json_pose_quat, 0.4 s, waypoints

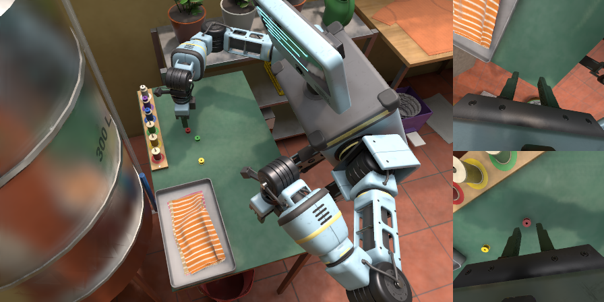R 526 -203 62, -1 -1 -100, -25 -97 1, 32. L 380 272 164, 0 0 -100, -93 -36 0, 40. Base. Camera 588 579 983, -15 -54 -82, -96 27 0
{"right": {"position": [0.526, -0.203, 0.062], "rotation": [0.004, 0.992, -0.124, -0.003], "gripper": 0.032}, "left": {"position": [0.380, 0.272, 0.164], "rotation": [0.001, -0.825, 0.565, 0.002], "gripper": 0.040}, "base": [0.000, 0.000, 0.000]}

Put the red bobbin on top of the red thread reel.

{"right": {"position": [0.523, -0.197, 0.016], "rotation": [0.003, 0.992, -0.123, -0.004]}}
